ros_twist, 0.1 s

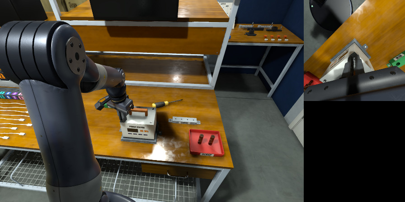R 460 19 148, 0 0 -100, 40 92 0, 8. Base. Camera -9 -187 710, 72 11 -68, 13 -99 -3

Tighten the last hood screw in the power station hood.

twist: {linear: {x: 0.000, y: 0.000, z: 0.000}, angular: {x: 0.00, y: -0.02, z: -2.25}}
gripper: {position: 0.000}
cmd_vel: {linear: {x: 0.000, y: 0.000}, angular: {z: 0.00}}
